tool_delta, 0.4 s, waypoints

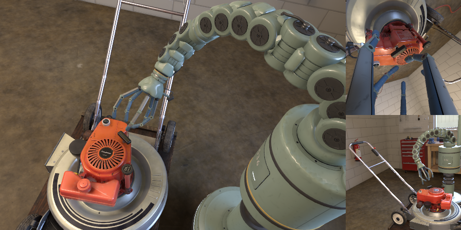R -72 771 593, -47 73 -49, -50 -68 -53, 144, tips 0 -110 189, 19 -6 192, 37 51 191, -37 51 191, -19 -6 192. Camera 1512, 10 76 64, 99 -12 0

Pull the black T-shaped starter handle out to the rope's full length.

R500452548496498502499i501500500m500500500r500500500l499500500
